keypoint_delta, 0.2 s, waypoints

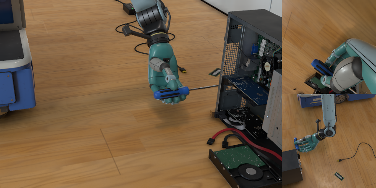R 95 485 920, 36 7 -93, -9 100 5, 18, tips 19 38 148, 26 75 149, 4 73 150, -15 72 144, -33 70 130. Camera 573, 1 47 88, 100 -3 0

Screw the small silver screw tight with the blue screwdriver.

R501480496501552504501521509t498519493i499489497m500493497r500499500l500500500
